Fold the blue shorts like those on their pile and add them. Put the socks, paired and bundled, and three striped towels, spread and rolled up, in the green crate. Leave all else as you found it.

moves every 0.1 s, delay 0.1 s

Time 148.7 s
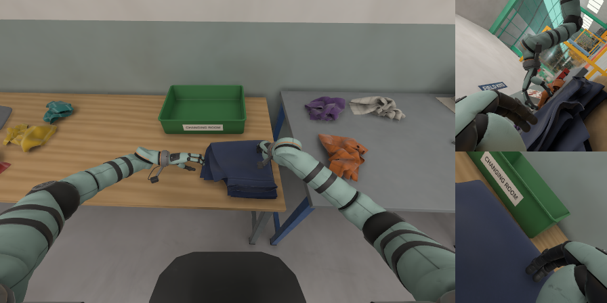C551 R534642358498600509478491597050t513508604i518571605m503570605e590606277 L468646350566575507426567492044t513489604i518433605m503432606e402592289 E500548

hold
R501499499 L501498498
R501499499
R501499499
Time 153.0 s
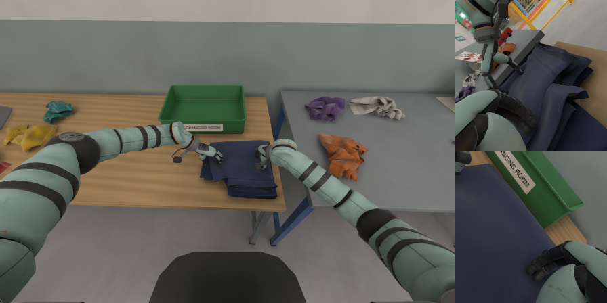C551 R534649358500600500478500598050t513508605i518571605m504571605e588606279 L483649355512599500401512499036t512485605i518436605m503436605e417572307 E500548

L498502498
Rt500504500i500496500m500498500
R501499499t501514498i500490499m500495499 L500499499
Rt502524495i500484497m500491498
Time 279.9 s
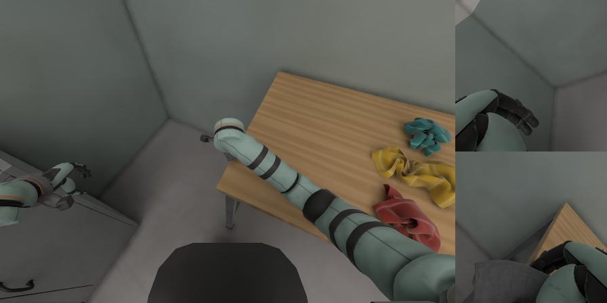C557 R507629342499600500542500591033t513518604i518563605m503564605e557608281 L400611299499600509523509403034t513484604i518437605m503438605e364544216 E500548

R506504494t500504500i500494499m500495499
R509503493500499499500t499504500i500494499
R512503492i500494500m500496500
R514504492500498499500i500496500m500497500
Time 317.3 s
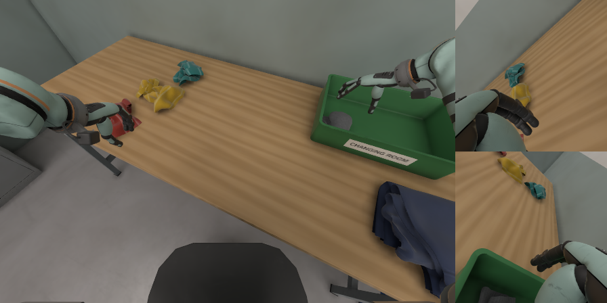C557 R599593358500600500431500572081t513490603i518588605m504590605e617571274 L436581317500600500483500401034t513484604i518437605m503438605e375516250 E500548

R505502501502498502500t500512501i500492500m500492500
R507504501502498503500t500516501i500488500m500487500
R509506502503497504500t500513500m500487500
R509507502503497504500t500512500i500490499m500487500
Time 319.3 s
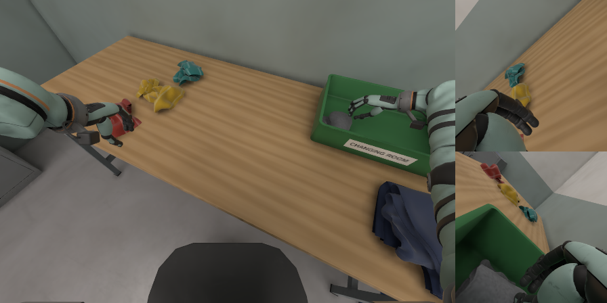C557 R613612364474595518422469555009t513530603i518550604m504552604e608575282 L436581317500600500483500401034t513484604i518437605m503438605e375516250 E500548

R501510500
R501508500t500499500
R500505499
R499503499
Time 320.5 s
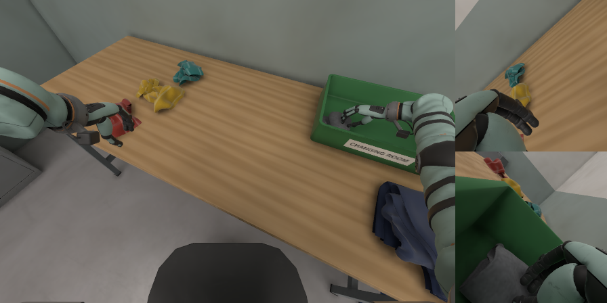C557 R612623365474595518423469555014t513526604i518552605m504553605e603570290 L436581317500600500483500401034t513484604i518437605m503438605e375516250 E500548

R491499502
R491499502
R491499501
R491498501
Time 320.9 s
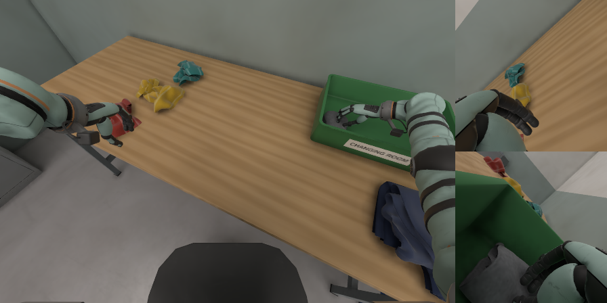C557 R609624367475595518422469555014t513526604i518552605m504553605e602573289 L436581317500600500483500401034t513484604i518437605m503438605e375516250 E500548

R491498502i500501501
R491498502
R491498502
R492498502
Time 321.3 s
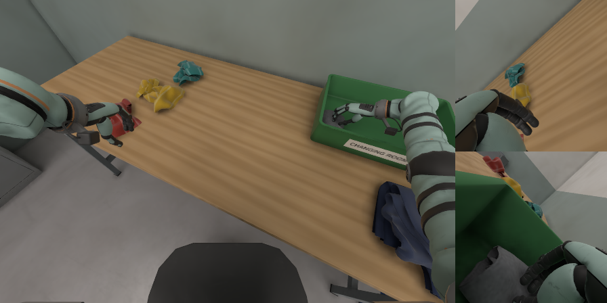C557 R606624368475595518422469555014t513526604i518553606m504553605e602576288 L436581317500600500483500401034t513484604i518437605m503438605e375516250 E500548

R492498502
R491498502
R491499502i501500499
R491499502i500500499
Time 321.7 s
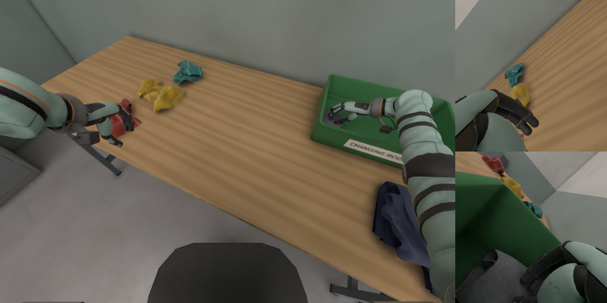C557 R602624370475595518422469555014t513526604i518553606m504553605e601578288 L436581317500600500483500401034t513484604i518437605m503438605e375516250 E500548

R491499503
R492499502
R492499502
R493500501
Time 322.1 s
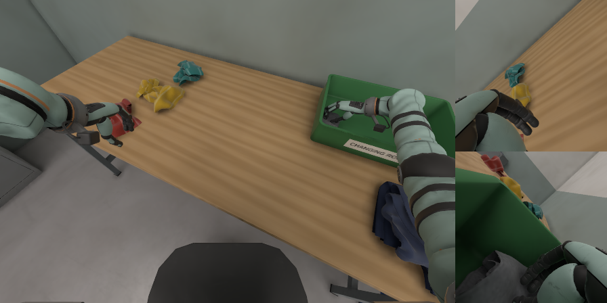C557 R599624372475595518422469555014t512526604i518552605m504552605e600579288 L436581317500600500483500401034t513484604i518437605m503438605e375516250 E500548

R495500500
R497499500
Ri500501501
hold
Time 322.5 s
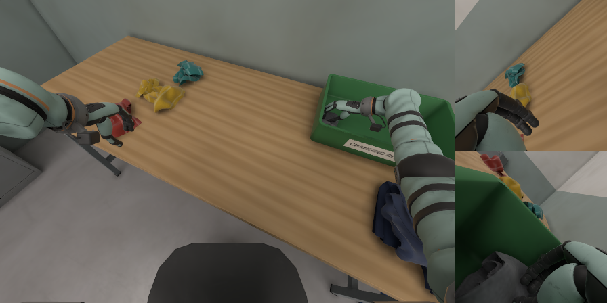C557 R597625373475595518422469555014t512526604i518552605m504552605e599579289 L436581317500600500483500401034t513484604i518437605m503438605e375516250 E500548

Rt501500501
Rm499502501
hold
R499498498t501498500i501504501m499504501
R499494498t501492499i501510500m500510500
R500488498t501484499i501518500m500517499
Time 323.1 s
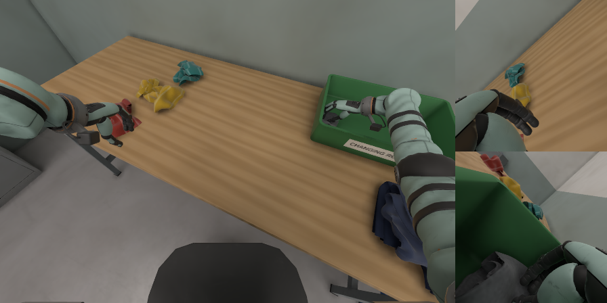C557 R597624373475595518422469555014t513525605i518552605m503553605e599579289 L436581317500600500483500401034t513484604i518437605m503438605e375516250 E500548

R501482497500501500500t501481499i500520499m501520499
R501478497500501499500t500484499i499512499m501518498
R501476496498501497500t499496500i499502500
R502477495496501496500t499502500i500496500
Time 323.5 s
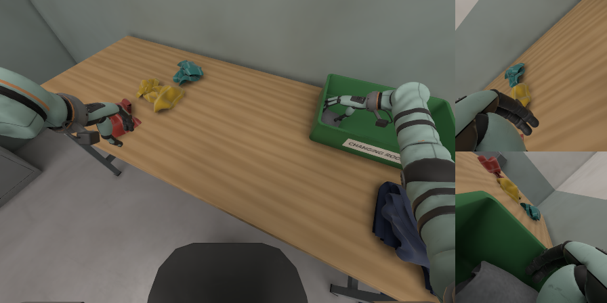C557 R597618372476595518423470556050t514508604i518572605m503570604e602580286 L436581317500600500483500401034t513484604i518437605m503438605e375516250 E500548

R503477495496501495500t499505500m500503500
R502477494496501495500t500503500m500496501
R502477494496501494500i500499500m500492502
R501477494496502494500
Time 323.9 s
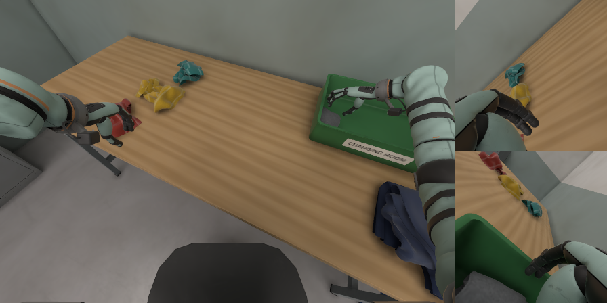C557 R599608370483598512422479559049t513510604i518568605m504576604e606577284 L436581317500600500483500401034t513484604i518437605m503438605e375516250 E500548

R497478492495504494500m500495501
R494479490495506495500
R491481487495507495500
R489484486495507496500
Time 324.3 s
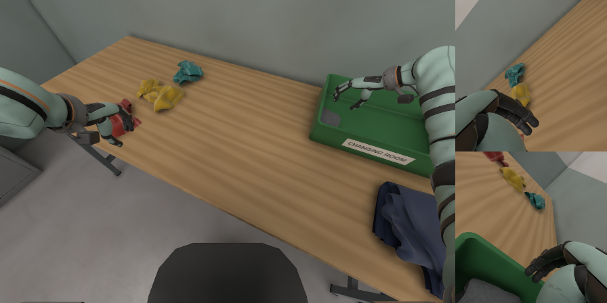C557 R598599367493600506424491565045t513511604i518568605m504568605e610574281 L436581317500600500483500401034t513484604i518437605m503438605e375516250 E500548

R488487485495506496500
R488488485496505496500
R490492487497504497500
R493494491498503499500
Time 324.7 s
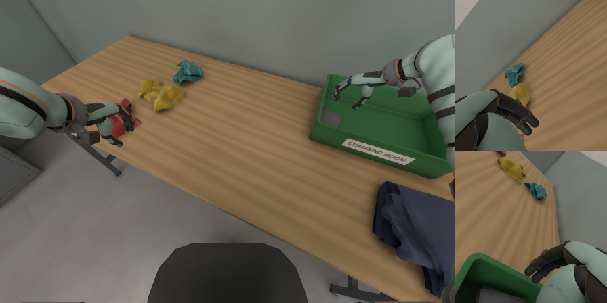C557 R594594361501600500431501572045t513511604i518568605m504568605e615572277 L436581317500600500483500401034t513484604i518437605m503438605e375516250 E500548

R496496495
hold
R500499499500500500500
hold
R499498498
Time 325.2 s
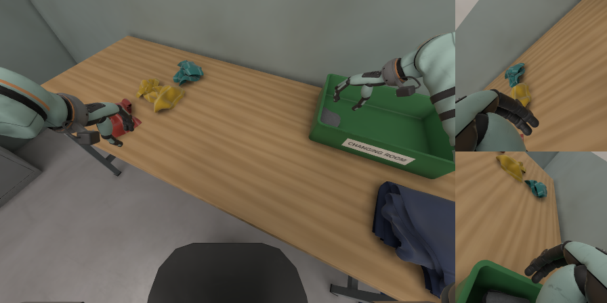C557 R592593358502600498433503574045t513511604i518568605m504568605e616571275 L436581317500600500483500401034t513484604i518437605m503438605e375516250 E500548

R495497493500502500500e500504497
R490496486500505500500
R485495480500508500500
R481495475501509500500
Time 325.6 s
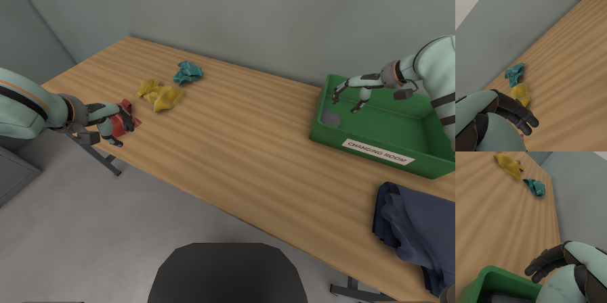C557 R590592356502600498436503577045t513511604i518568605m504568605e617573273 L436581317500600500483500401034t513484604i518437605m503438605e375516250 E500548

R480495473501510501500
R480495473500510501500
R480495473500510501500
R479495473500510501500e507496488
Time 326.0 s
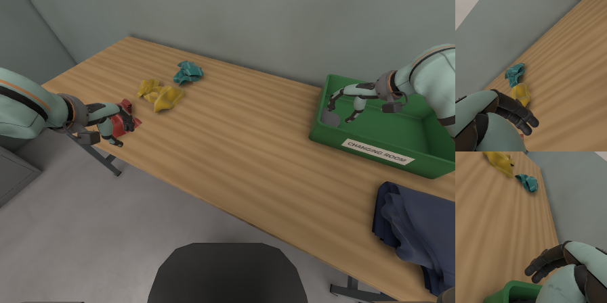C557 R580591343502600499450502586045t513511604i518568605m504568605e623572265 L436581317500600500483500401034t513484604i518437605m503438605e375516250 E500548

R480495473500509501500
R480495473500509501500
R480494473500510501500
R481494474500510500500
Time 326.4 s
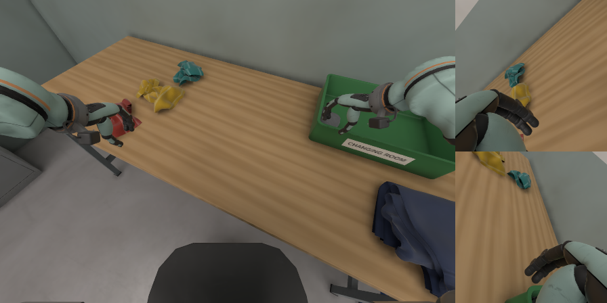C557 R571589332501600500463501593045t513511604i518568605m504568605e626569259 L436581317500600500483500401034t513484604i518437605m503438605e375516250 E500548

R485496479500508500500
R489497486500505501500
R495498493
hold
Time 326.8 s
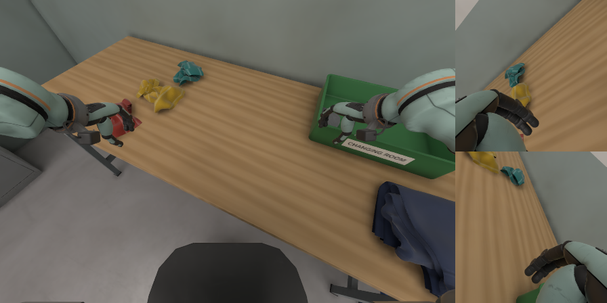C557 R565588324501600500474500596045t513511604i518568605m504568605e628564258 L436581317500600500483500401034t513484604i518437605m503438605e375516251 E500548

hold
hold
hold
B500501499
B500507496
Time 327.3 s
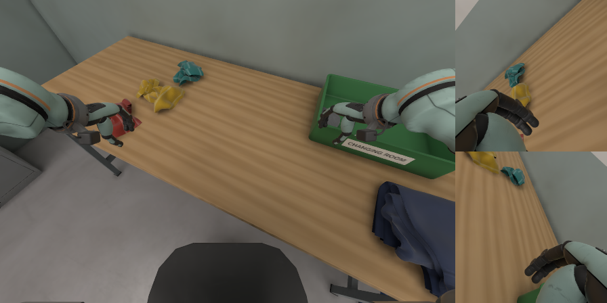C557 R565588324500600500473500596045t513511604i518568605m504568605e628564258 L436581317500600500483500401034t513484604i518437605m503438605e375516251 E500548

R499498499 B501515493
B501523489
B502531485
B502539481
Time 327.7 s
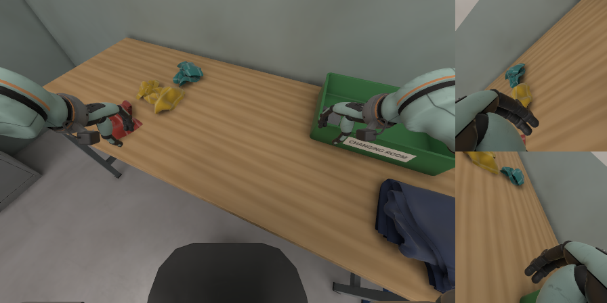C557 R564588324500600500473500596045t513511604i518568605m504568605e626564258 L436581317499600500483500401034t513484604i518437605m503438605e373516250 E500548

B503545477
B503551474
B504556472
B504560471
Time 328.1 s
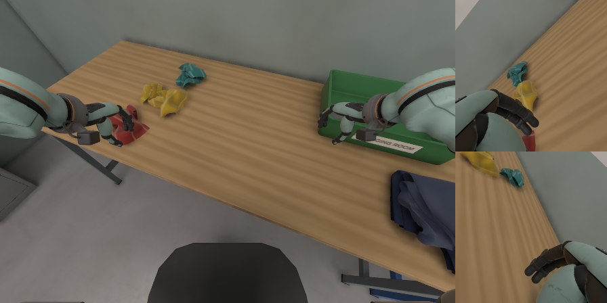C557 R565588324500600500473500596045t513511604i518568605m504568605e627564258 L436581317500600500483500401034t513484604i518437605m503438605e375516251 E500548

B504564469
B505567467
B505569465
B505570465
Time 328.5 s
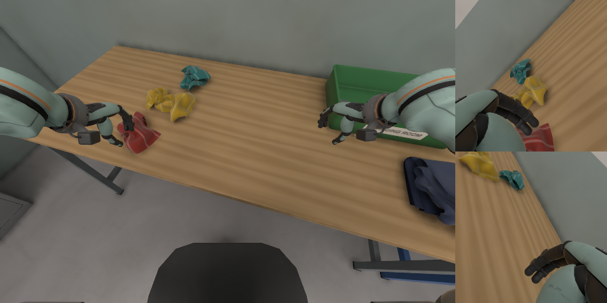C557 R565588324500600500473500596045t513511604i518568605m504568605e627564258 L436581317500600500483500401034t513484604i518437605m503438605e375516251 E500548

R500499499 B505570466
B505568467
B505566467
B505563468
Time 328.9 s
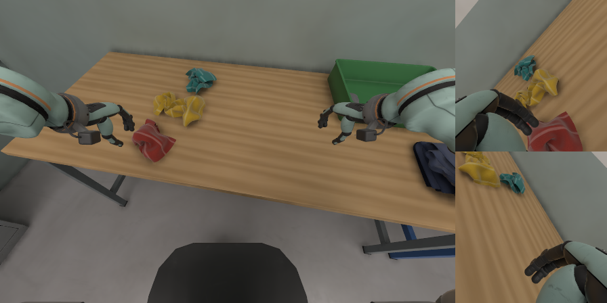C557 R565588324500600500473500596045t513511604i518568605m504568605e628564258 L436581317500600500483500401034t513484604i518437605m503438605e376516251 E500548

B504560470
B503554473
B503549476
B503543479
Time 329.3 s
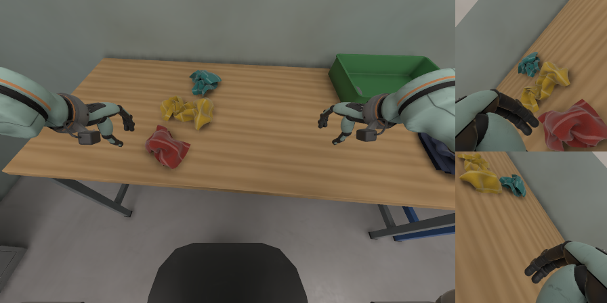C557 R565588324500600500473500596045t513511604i518568605m504568605e629564258 L437582317500600500483500401034t513484604i518437605m503438605e376516251 E500548

B502536482
B502529486
B501521490
B501513494
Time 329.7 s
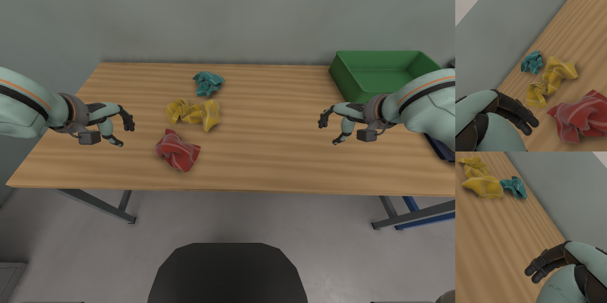C557 R566588324500600500473500596045t513511604i518568605m504568605e628564257 L437582317500600500483500401034t513484604i518437605m503438605e375516251 E500548

hold
hold
hold
hold
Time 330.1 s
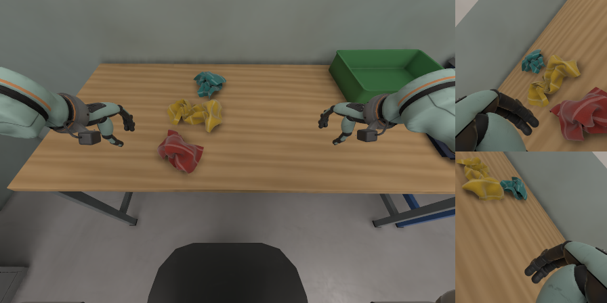C557 R565588324500600500473500596045t513511604i518568605m504568605e629564257 L437581317500600500483500401034t513484604i518437605m503438605e376516251 E500548

hold
hold
L498498499
L493496501501498501500
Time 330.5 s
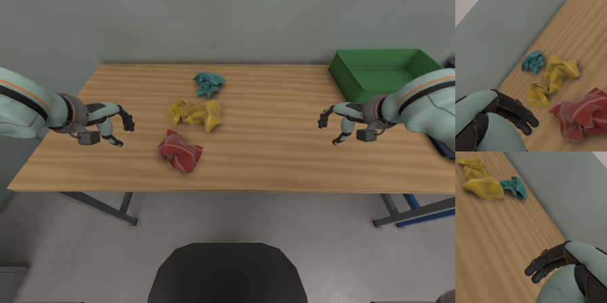C557 R565588324500600500473500596045t513511604i518568605m504568605e628564258 L436581317500600500483500401034t513484604i518437605m503438605e375516251 E500548

L482494503503496502500
L470491505504493503500
L460490506505491503500
L454491505505489503500
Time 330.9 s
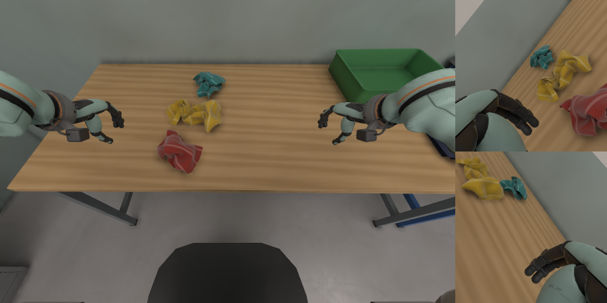C557 R565588324500600500473500596045t513511604i518568605m504568605e628564258 L428579319497600504489503401034t513484604i518437605m503438605e372519246 E500548

L452495503504488502500e485526477
L456502502503489500500e485538481
L467510503501492498500e486548489
L480519504499495497500e490554499
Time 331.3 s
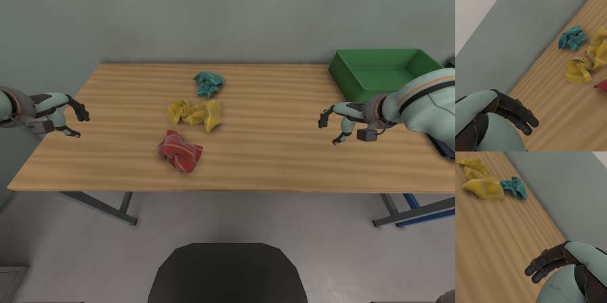C557 R565588324500600500473500596045t513511604i518568605m504568605e628564258 L408578321494599509506509401034t513484604i518437605m503438605e366531235 E500548

Re499502501 L496525507498500496500e496556511
L514527511497505496500e503554523
L529525514496509497500e509552533
L540521516497512498500e514545539
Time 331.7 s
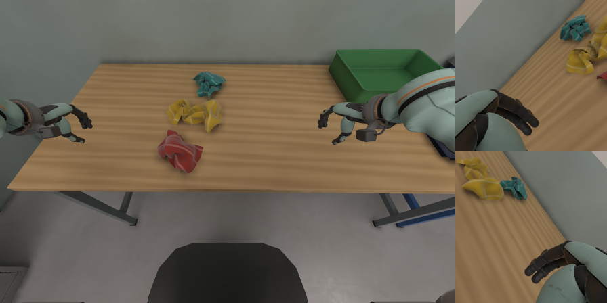C557 R565588324500600500473500596045t513511604i518568605m504568605e628564258 L406589325500600506507506400034t513484604i518437605m503438605e364555239 E500548

L546515515498513500500e517536540
L545510512498513501500e519527539
L539505508499512501500e518519532
L529502505500510501500
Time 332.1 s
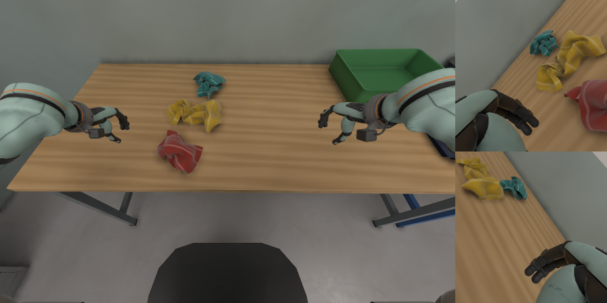C557 R565588324500600500473500596045t513511604i518568605m504568605e628564258 L425597331501600500488500401034t513484604i518437605m503438605e371571256 E500548

L517500502500506500500
L506499500
L501498499
hold
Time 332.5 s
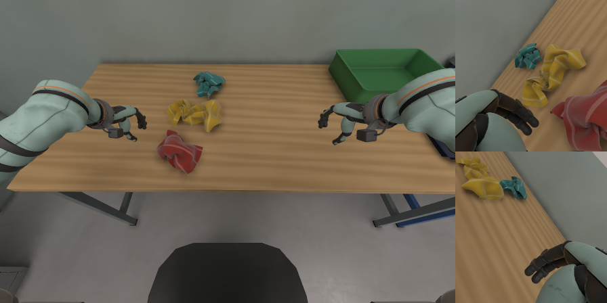C557 R565588324500600500473500596045t513511604i518568605m504568605e628564257 L433598333500600500478500402034t513484604i518437605m503438605e374574263 E500548

hold
hold
hold
L499499499
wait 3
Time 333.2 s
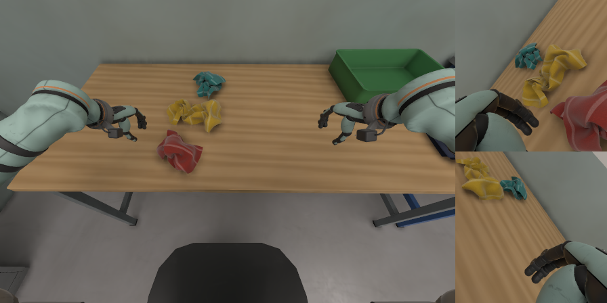C557 R565588324500600500473500596045t513511604i518568605m504568605e628564258 L433598333500600500478500402034t513484604i518437605m503438605e374575263 E500548

R492499500t500501500i500499500 L500499499t500504500i500496500m500496500
R482499501t500507500i500496500m500498500 L500499499500501501500
R473499503t500502500i500498500 L500501500i500497500
R467500504t500506500i500496500m500497500 L500501501
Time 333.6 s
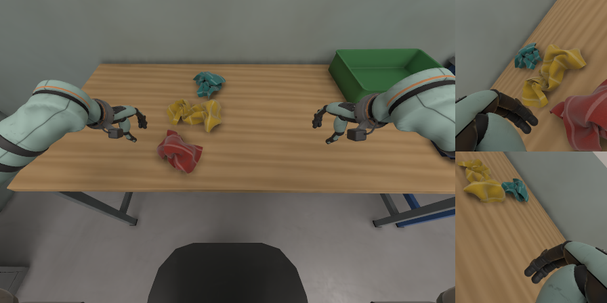C557 R560588325500600500473500596040t513513604i518566605m504567605e626565261 L433598333500600500478500403040t512487604i518434605m503434605e374575263 E500548

R465500504t500499500i500501500m500499500 L501502501
R465501504i500501500 L501502500
R465503503e474511531 L501502500
R466503503500501501500e473511529 L501503500
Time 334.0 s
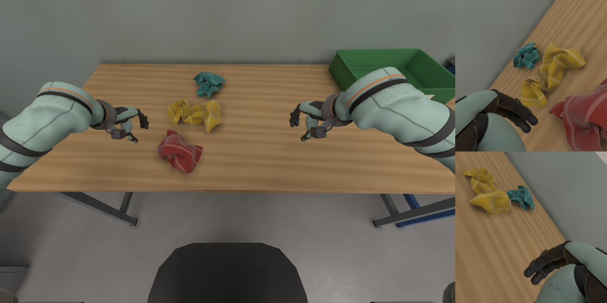C557 R546589327501600500474500596038t513514604i518565605m504565605e618567275 L433599334499600500478499403041t512488604i518434605m503434605e375575263 E500548

R466504504e472509527 L501503500501501500500
R466505504e471508524 L501503500
R466505504e470508522 L501504500
R466505504501500500500e469508520 L501504501
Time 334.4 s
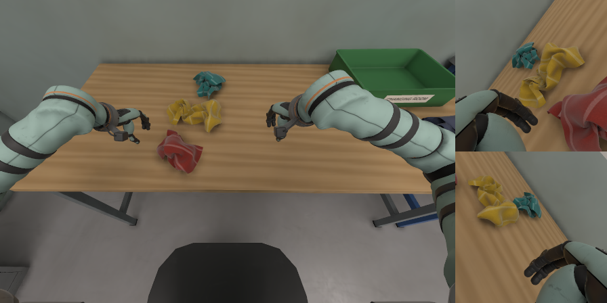C557 R529592329500600499475501597040t513513604i518566605m504565605e606570288 L434602334500600500477500403042t512488604i518434605m503434605e376577263 E500548

R466506504 L502504501
R466507504 L502505500
R467508504 L502505500500501500500
R467508504 L502505500
